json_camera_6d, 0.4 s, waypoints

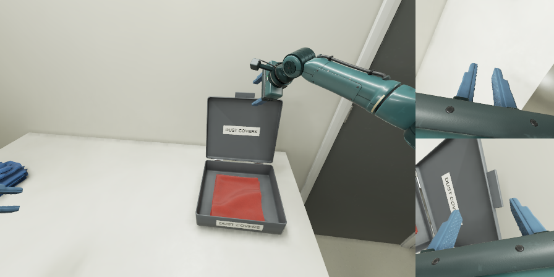R 177 -167 672, -27 13 95, 8 -98 16, 75. L -388 121 362, 31 29 91, 17 92 -35, 24. Base. Head -11 34. Camera 1449, 0 -82 -57
{"right": {"position": [0.177, -0.167, 0.672], "rotation": [-0.958, -0.123, -0.257, 0.085, -0.984, 0.155], "gripper": 0.075}, "left": {"position": [-0.388, 0.121, 0.362], "rotation": [0.936, -0.262, -0.234, 0.169, 0.920, -0.353], "gripper": 0.024}, "base": [0.000, 0.000, 0.000], "head": [-0.201, 0.602]}

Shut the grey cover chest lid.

{"right": {"position": [0.163, -0.172, 0.703], "rotation": [-0.946, -0.126, -0.298, 0.085, -0.986, 0.147], "gripper": 0.075}, "left": {"position": [-0.387, 0.121, 0.362], "rotation": [0.936, -0.262, -0.234, 0.169, 0.920, -0.353], "gripper": 0.024}, "base": [0.000, 0.000, 0.000], "head": [-0.203, 0.604]}
